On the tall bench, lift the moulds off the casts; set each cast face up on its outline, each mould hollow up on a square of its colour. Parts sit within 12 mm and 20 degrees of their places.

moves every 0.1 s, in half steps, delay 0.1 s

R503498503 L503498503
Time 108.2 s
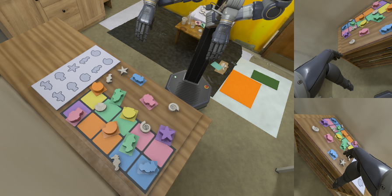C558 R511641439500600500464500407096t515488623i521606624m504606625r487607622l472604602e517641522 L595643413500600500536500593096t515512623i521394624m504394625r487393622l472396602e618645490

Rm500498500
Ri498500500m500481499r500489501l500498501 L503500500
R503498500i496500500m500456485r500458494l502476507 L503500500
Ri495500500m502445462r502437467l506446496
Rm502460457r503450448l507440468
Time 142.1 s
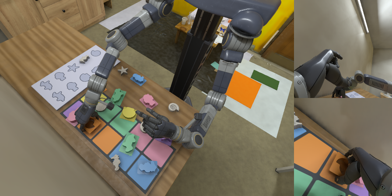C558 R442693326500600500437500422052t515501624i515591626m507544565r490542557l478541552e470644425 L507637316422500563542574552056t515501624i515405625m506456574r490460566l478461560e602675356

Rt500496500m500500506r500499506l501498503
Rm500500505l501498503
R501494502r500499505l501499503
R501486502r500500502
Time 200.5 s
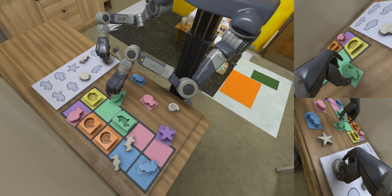C558 R449690436500600500496500400030t515515624i515575625m506545565r490542557l478541552e502666508 L470681370500600500573500569045t515494624i515412625m506457574r490460566l479460559e559655359

hold
R504498499 L504500499
R506498498 L506500498
L506498498
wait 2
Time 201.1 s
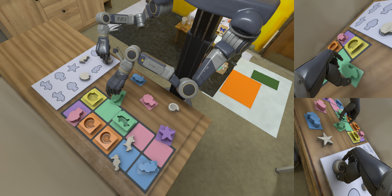C558 R450690435500600500496500400030t515515624i515575625m506545565r490542557l478541552e502666508 L470681370500600500573500569045t515494624i515412625m506457574r490460566l479460559e559655359

Rt500506500i500494499r500501500
R503500500t500503500i500497500
Rt500499500i500501500r500499500
R503500500t500498500i500502500r500499500
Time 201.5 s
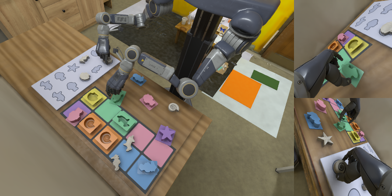C558 R450690436500600500496500400031t515514624i515576625m506545565r490542558l478541552e502666508 L470681370500600500573500569045t515494624i515412625m506457574r490460566l479460559e559655359

Rt500497500i500503500
Rt500496500i500504500
Rt500493500i500509500m500499504r500500502l500499502
Rt500496500m500500506l500500503
Rm500499507r500499506l500500504
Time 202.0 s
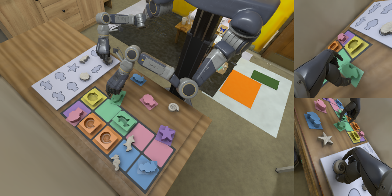C558 R450690436500600500496500400041t515508624i515583626m506544567r490541559l478541553e502666508 L470681370500600500573500569045t515494624i515412625m506457574r490460566l479460559e559655359

Rm500500505r500499504l500500503 L503500500
Rm500500503r500500504 L502510499
Rm500500502r500500502l500500502 L502522499
Rr500500502 L502534499498500501500
